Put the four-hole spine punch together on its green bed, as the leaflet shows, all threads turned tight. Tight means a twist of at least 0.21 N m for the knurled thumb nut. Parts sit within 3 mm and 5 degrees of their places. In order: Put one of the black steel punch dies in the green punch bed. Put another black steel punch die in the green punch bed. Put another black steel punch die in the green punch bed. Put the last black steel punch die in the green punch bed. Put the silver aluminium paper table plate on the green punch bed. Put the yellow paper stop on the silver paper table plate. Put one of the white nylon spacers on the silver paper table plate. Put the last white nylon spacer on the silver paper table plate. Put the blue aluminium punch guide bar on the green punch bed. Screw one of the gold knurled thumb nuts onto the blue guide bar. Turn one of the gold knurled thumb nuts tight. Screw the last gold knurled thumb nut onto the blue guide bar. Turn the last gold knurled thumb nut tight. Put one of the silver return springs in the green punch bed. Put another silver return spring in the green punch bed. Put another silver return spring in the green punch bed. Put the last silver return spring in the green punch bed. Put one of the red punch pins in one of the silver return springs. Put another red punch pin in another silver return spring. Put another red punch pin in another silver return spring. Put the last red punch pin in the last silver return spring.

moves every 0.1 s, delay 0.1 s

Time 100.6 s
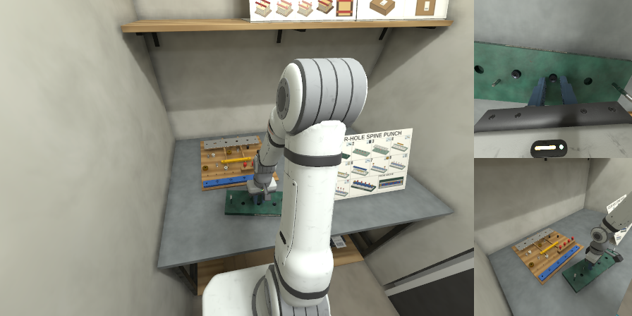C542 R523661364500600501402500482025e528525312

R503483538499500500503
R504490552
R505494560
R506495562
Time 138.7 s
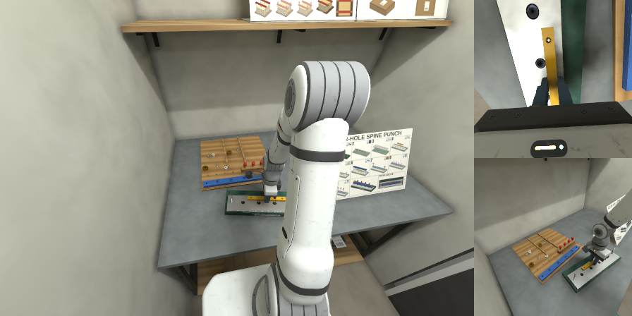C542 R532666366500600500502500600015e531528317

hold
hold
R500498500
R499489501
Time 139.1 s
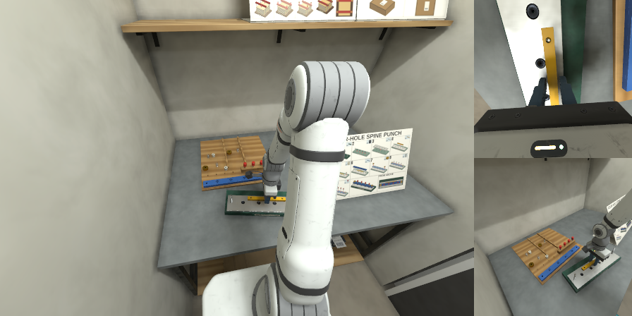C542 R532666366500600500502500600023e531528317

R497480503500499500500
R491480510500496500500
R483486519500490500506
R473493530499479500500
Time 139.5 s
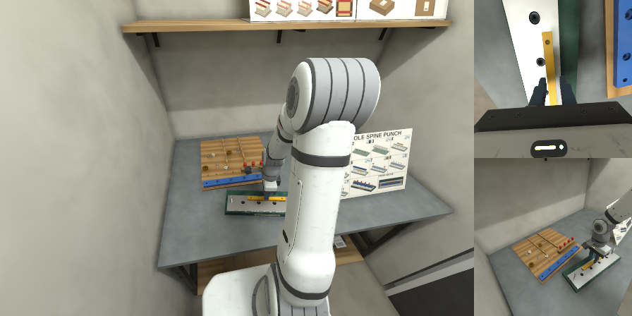C542 R529659370500600500498500600023e529526314

R466498537500469500500
R462502542500466500500
R460503543500466501500
R459503544500467501500
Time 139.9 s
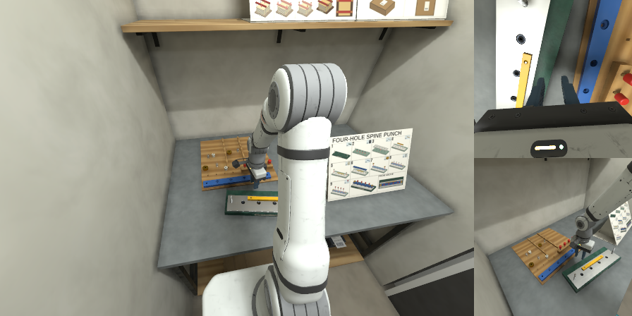C542 R514658386501600500455501589029e522532325

R460503544500468501500
R460503544500468500500
R460503543501467500500
R465503538501467501500
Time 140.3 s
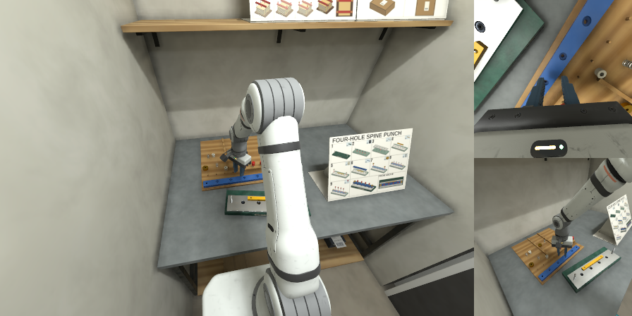C542 R496659404501600499418501557029e513543337

R472504531500469501500
R479507524500481501500
R484509518
R491507510501499500500
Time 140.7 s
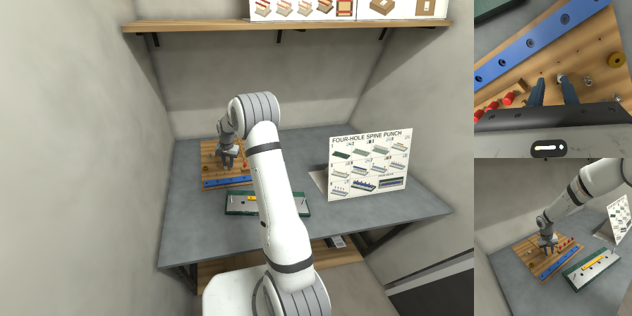C542 R485662417500600499403500524029e508552345

R497503503
hold
hold
hold
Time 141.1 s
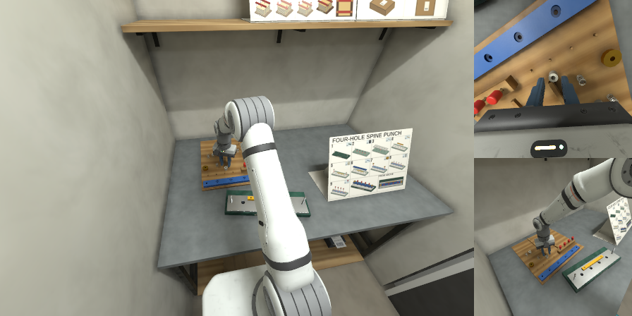C542 R483663419500600500403500524029e507552345

R500507500
R500514500
R500517501
R500514501
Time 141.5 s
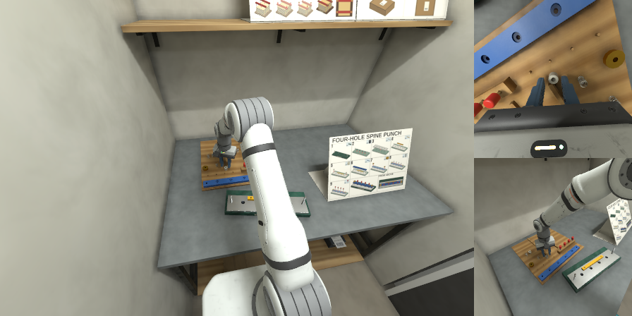C542 R483667419500600500403500524029e506555347

R501508500
hold
R500500500
R500500500500500500485
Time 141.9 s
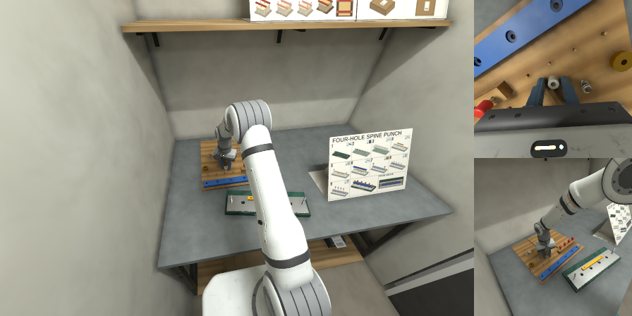C542 R483670419500600500403500524029e506556348

hold
hold
hold
hold
hold
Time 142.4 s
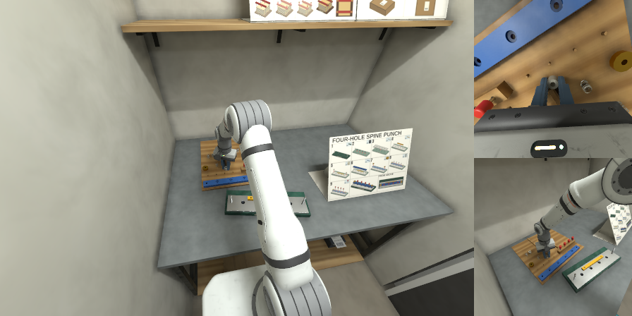C542 R483670419500600500403500524018e506556348

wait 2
R500489499500500500490
R500479497
R502473487
R504474476
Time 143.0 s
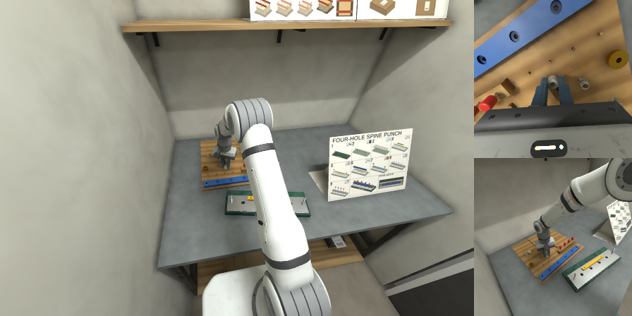C542 R483664418500600500403500524017e507551344

R507477462
R508481452
R509483448
R509484447
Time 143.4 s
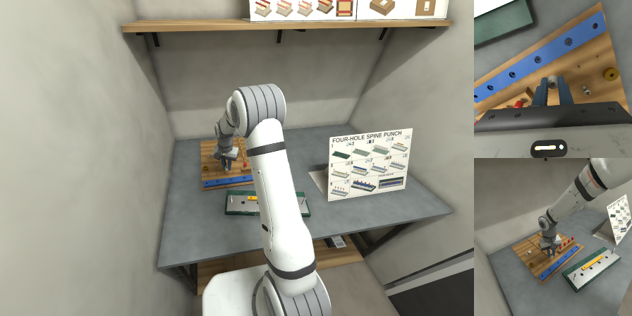C542 R486655401500600501403500524017e511537329

R509485447
R509485447
R509486450
R508489455
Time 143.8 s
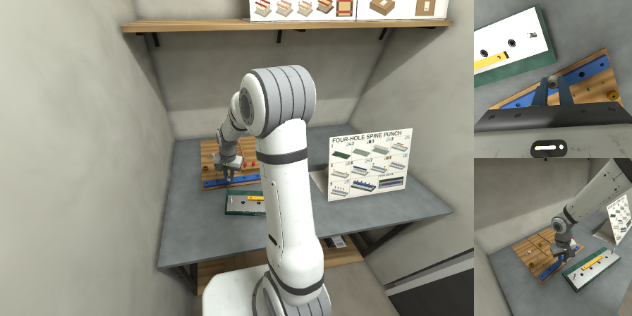C542 R491649378500600501403500524017e516526311

R506496465
R504502477
R502503489
R501502496
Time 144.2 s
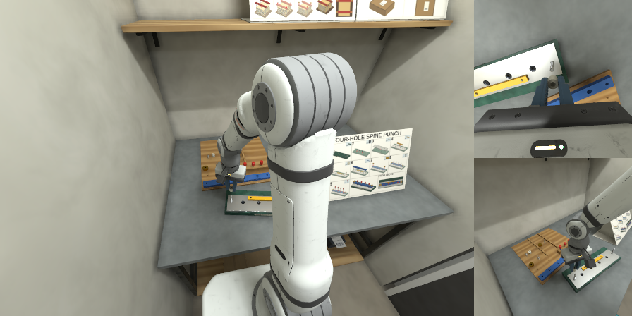C542 R493647365500600500403500524017e518523303

hold
hold
hold
R498504498
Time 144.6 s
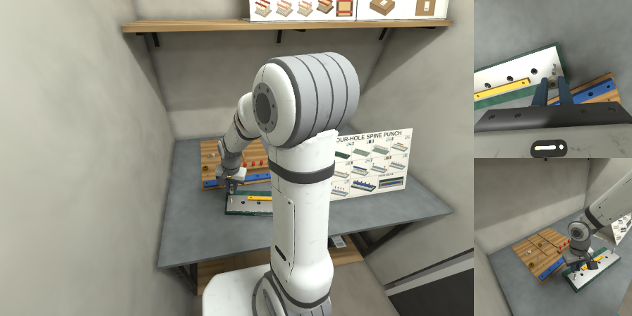C542 R493648364500600500403500524017e518523304

R497509495
R498512496
R499512498
R500508500
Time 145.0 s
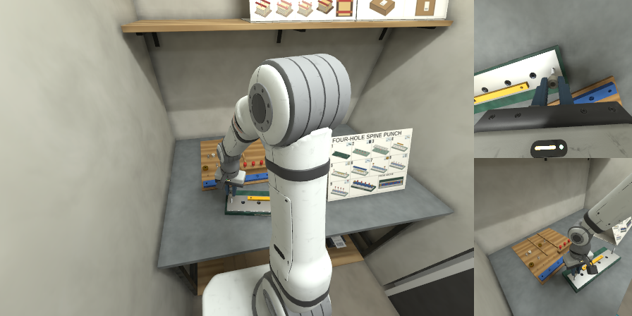C542 R492652363500600500403500524017e516524306

hold
hold
hold
R500505500
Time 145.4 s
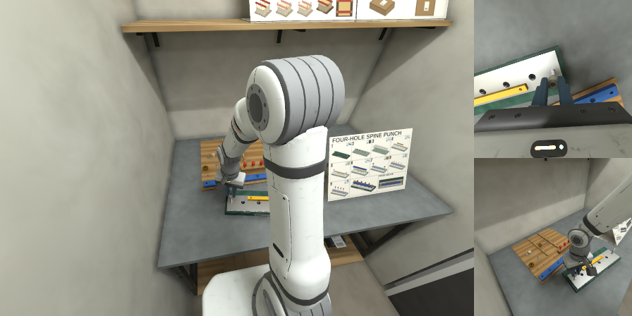C542 R492653363500600500403500524017e516524307

R500510500
R500512500
R500511500
R500506500
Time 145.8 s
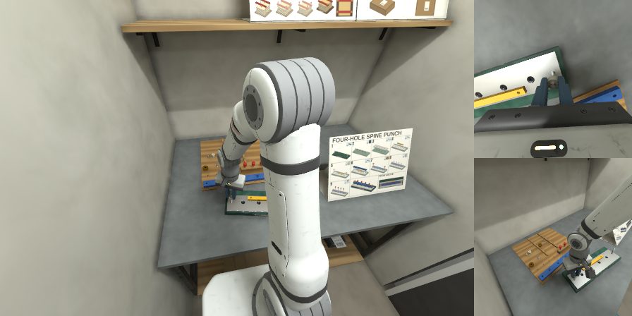C542 R492658363500600500403500524017e515526310

R500502500
hold
hold
R500506500
R500512500
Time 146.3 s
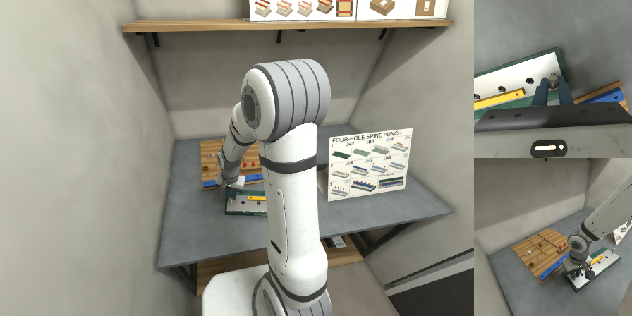C542 R492659363500600500403500524017e514527311

R500515500
R500513500500500500511
R500508499
hold
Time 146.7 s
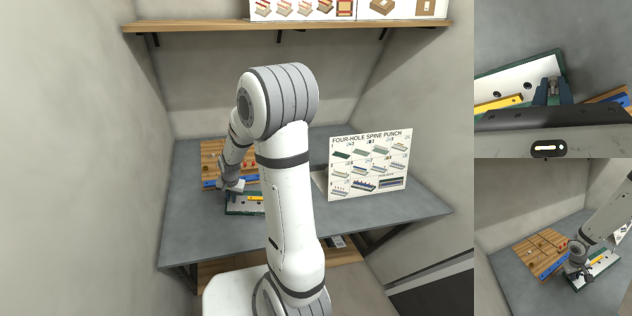C542 R492665363500600500403500524017e513529315

hold
R500497500
R500487500
R500476500
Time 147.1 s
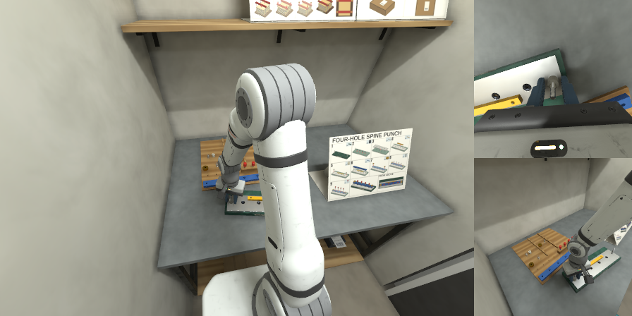C542 R492664363500600500403501524028e513528313

R500469501
R498468505500499500500
R494476516500494500500
R490487528499487500500
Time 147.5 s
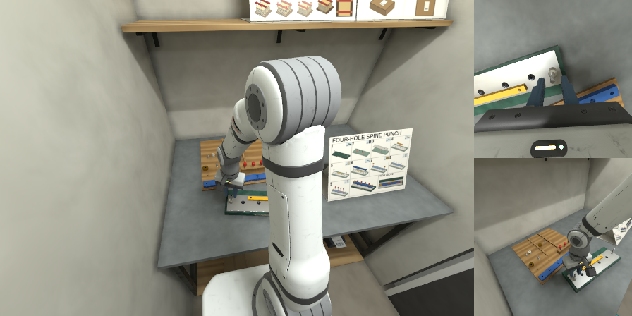C542 R492651365500600500403500522028e516524307

R486499542499479500500
R482505552500472501500
R480508556500470501500
R480509557500471500500
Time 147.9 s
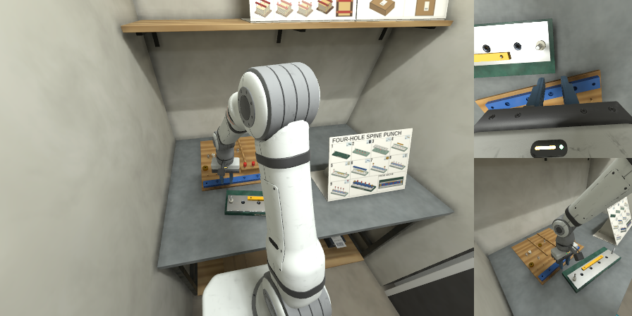C542 R485650383500600499401500488028e511532321

R480509557501472500500
R480509557501472501500
R481508557501471501500
R481509557501471500500
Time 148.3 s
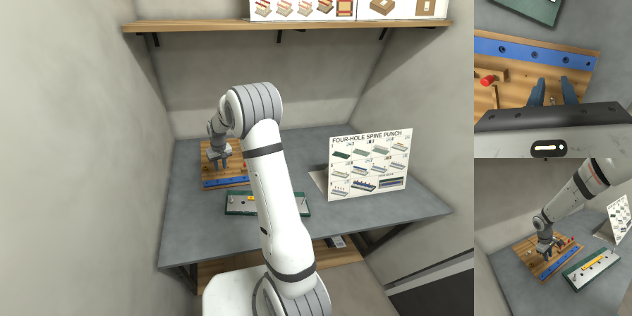C542 R476654408500600499415499448028e504547339

R480509557501471500500
R480509556501471501500
R483508551501470501500
R485508543501472500500
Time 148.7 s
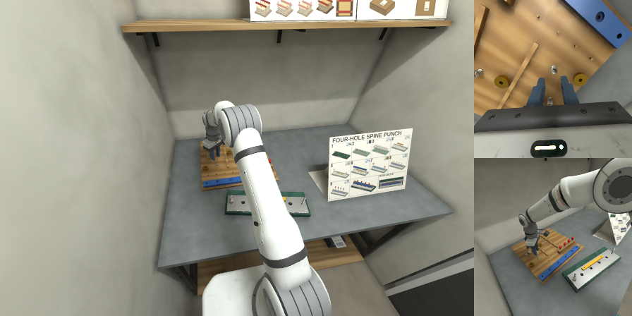C542 R467658432500600499445499416028e499568354

R488510534501482500500
R491512525
R496509513
R498504504
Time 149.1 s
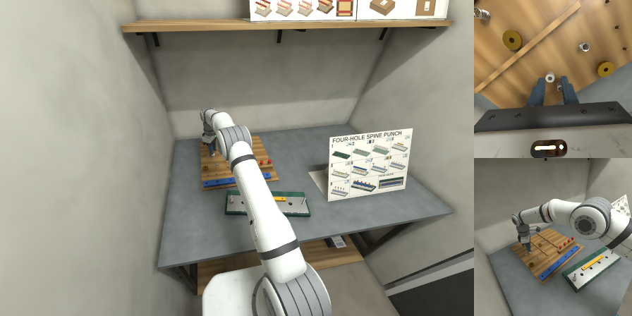C542 R463662445500600499465499406028e496585361

hold
hold
hold
hold
R501506499
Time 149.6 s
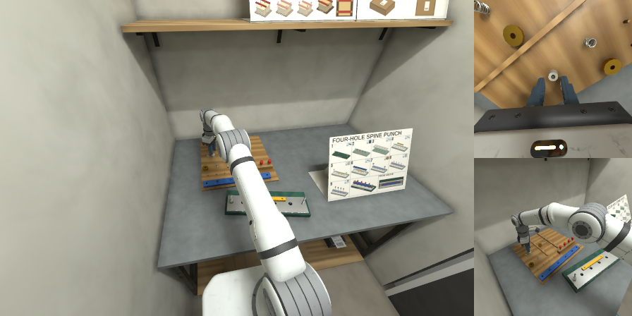C542 R462663446500600500465500406028e496585361

R501513499
R501517499
R500516500
R500509500
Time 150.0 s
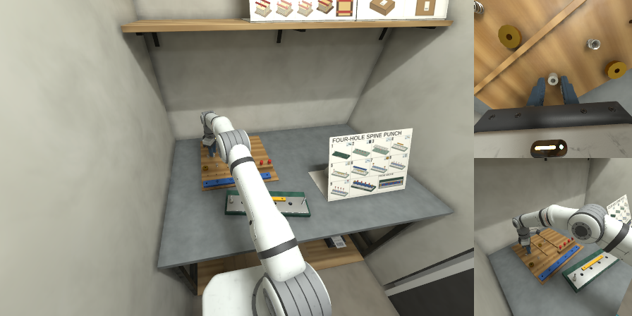C542 R463668445500600500465500406028e496587362

R500502500
hold
R500500500500500500487
R500500500
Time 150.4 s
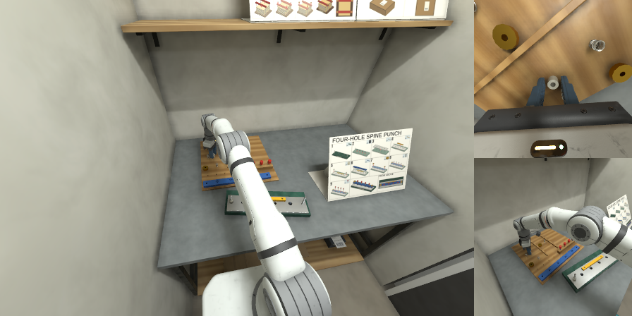C542 R463670445500600500465500406027e496587362

hold
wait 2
R500499500500500500496
hold
hold
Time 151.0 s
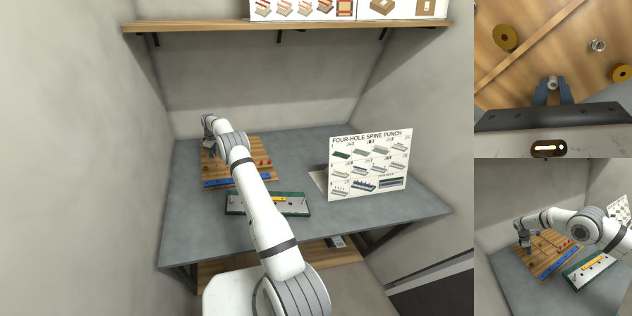C542 R463670445500600500465500406018e496587362

hold
R500488499500500500490
R502477498
R511472491
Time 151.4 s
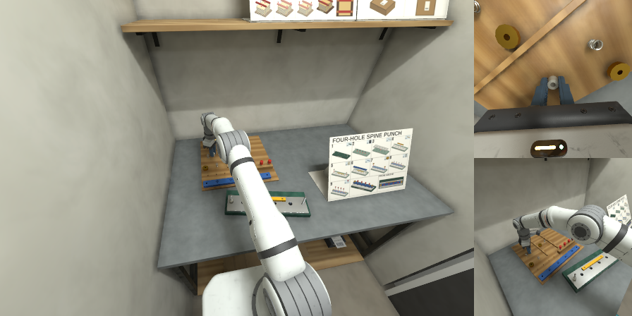C542 R463665445500600500465500406018e496584361

R522476482
R535481472
R543486465
R547489463
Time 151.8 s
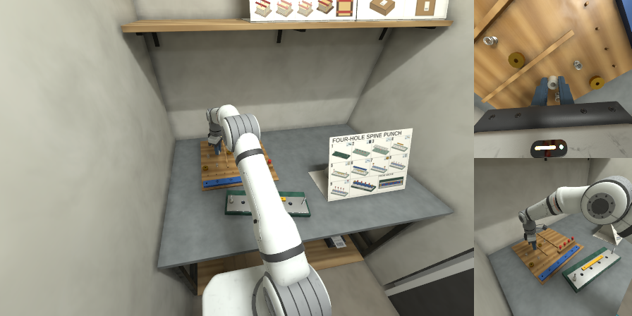C542 R477657435500600500465500406018e504563353

R548491462
R548491461
R548491461
R547491462
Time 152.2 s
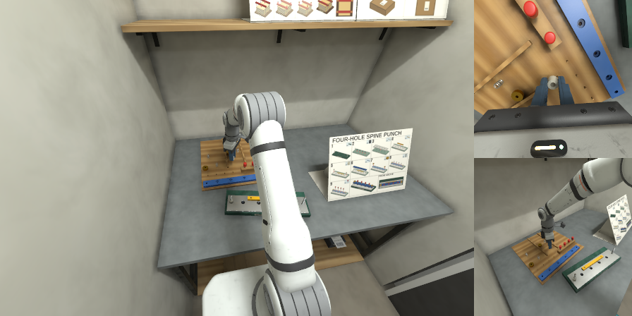C542 R497653418500600500465500406018e515546341

R547491463
R548490462
R548490462
R547491462
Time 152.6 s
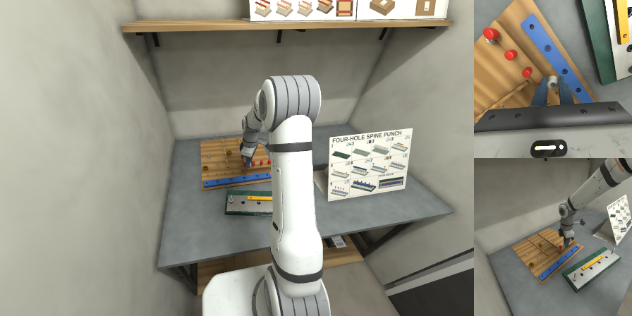C542 R518649402500600500465500406018e526534328

R547491463499500500500
R548491463
R548491462
R548491462
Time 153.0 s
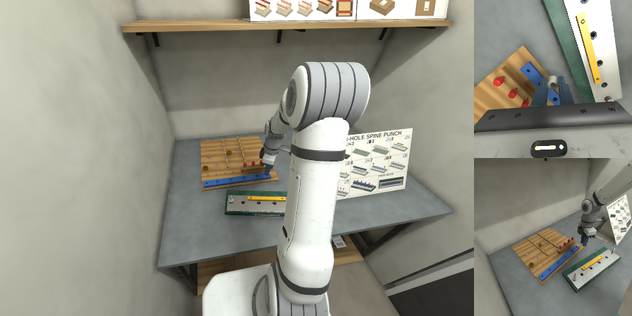C542 R539646385499600500465500406018e534527315

R548491463
R548491463
R547492464
R542497467
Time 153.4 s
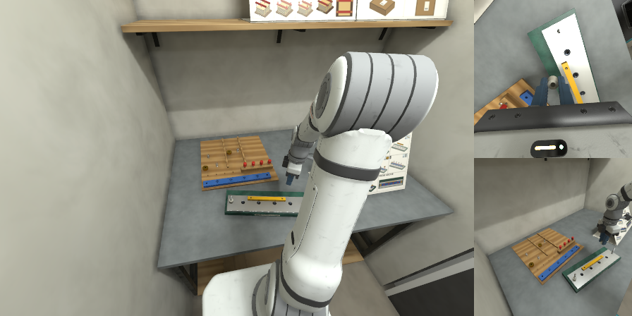C542 R560642369499600500465500406018e540522302

R535503473
R522512484
R511517493
R504513499
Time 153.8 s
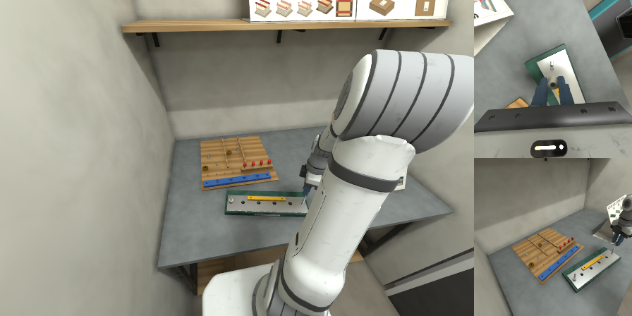C542 R570646361500600500465499406018e543522301

hold
R500500500
hold
hold
R503505499
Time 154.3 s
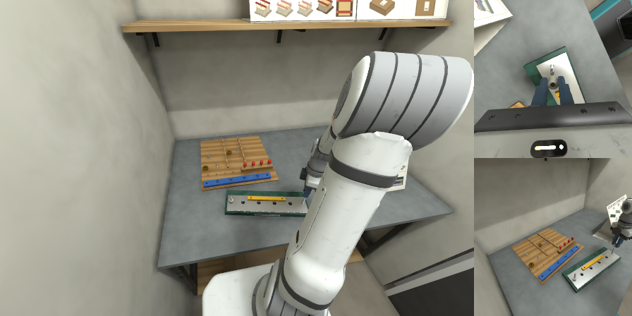C542 R570648361500600500465500406018e544523302

R505509498
R505512499
R502512499
R500508500
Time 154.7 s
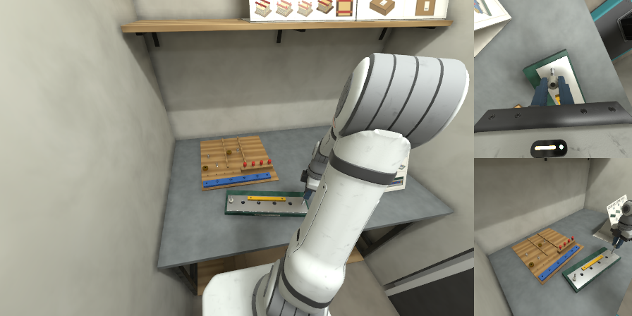C542 R572652361500600499465499406018e546524305

hold
hold
hold
R500504500
R500510500
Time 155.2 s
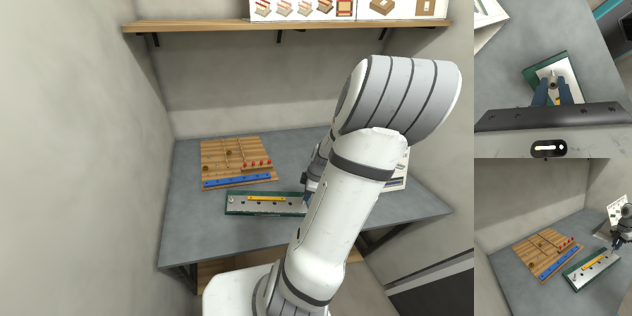C542 R572653361500600500465500406018e546525306

R500512500
R500511500
R500506499
R500502500
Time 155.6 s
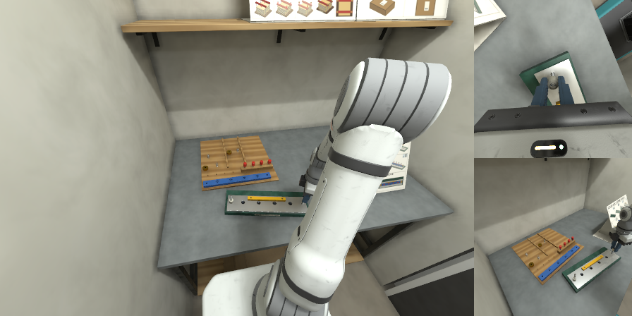C542 R572658361500600499465499406018e548526309

hold
hold
R500506500
R500512499
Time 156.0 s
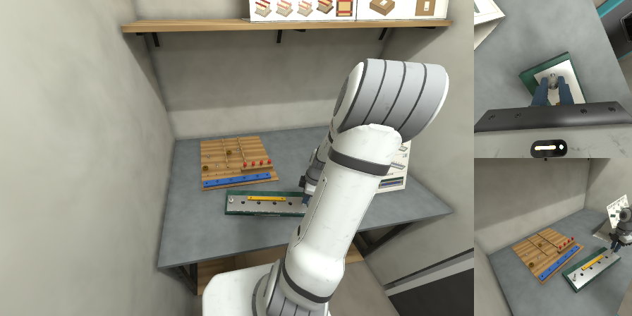C542 R572658361500600500465500406018e548526310

R500515500
R500514500501500500510
R500509500
hold
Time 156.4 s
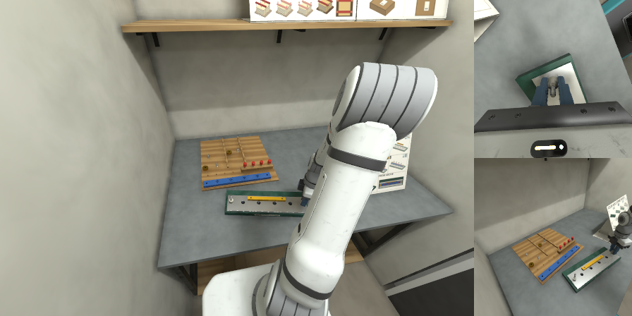C542 R572665361500600500465500406017e550529314

hold
R500497500
R499489500
R497480502
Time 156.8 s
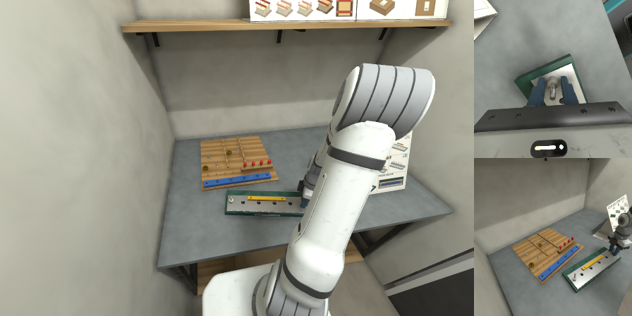C542 R572664361500600500465500406028e549528312

R489480506499504500500
R481486510499510500521
R476493513500523500500
R474497513500536500500
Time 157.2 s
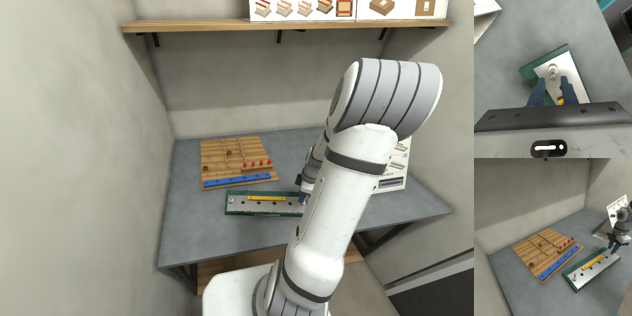C542 R566657364500600500454500411032e544526310

R468501516500542500500
R462503520500543500500
R459503522500543500500
R459502522500543500500
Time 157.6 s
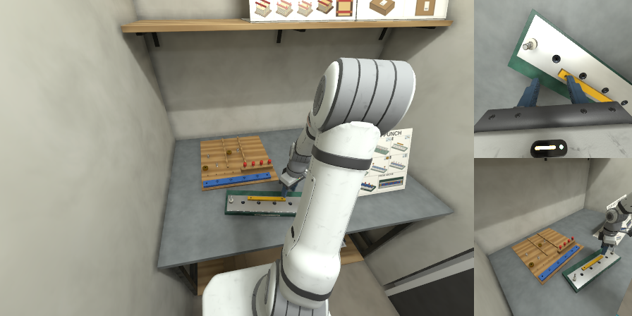C542 R551657371500600500411500454049e538527314

R459502522500543500500
R458503522500543501500
R459503522501543501500
R459503522501543500500
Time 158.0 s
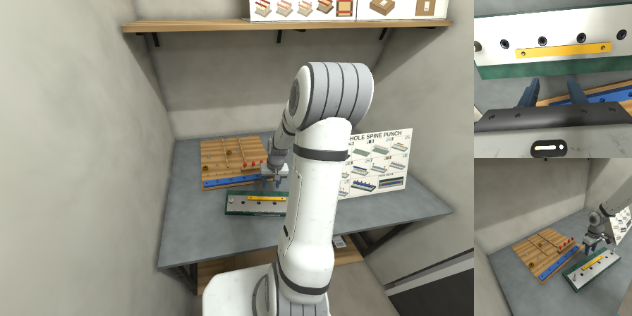C542 R533658381500600500401500517049e531530321

R458503521500543500500
R459503522500543501500
R462502521501543501500
R465502519500543500500
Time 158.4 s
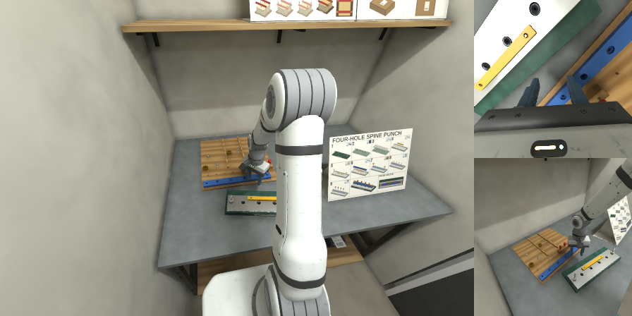C542 R515659390500600500431500573049e523534327

R471502515500540500500
R478504512501534500500
R481507510501520501500
R481509509500507501500
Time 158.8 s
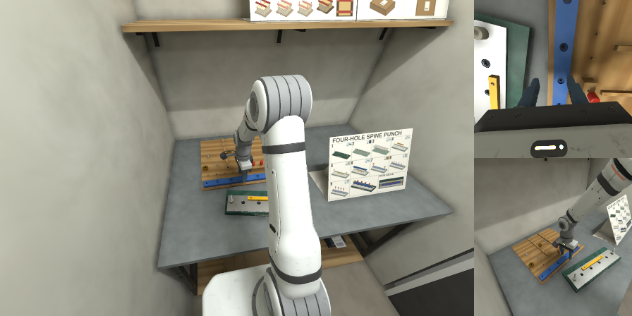C542 R503661396500600500479500598049e517538332

R488507506
R496503502
hold
hold
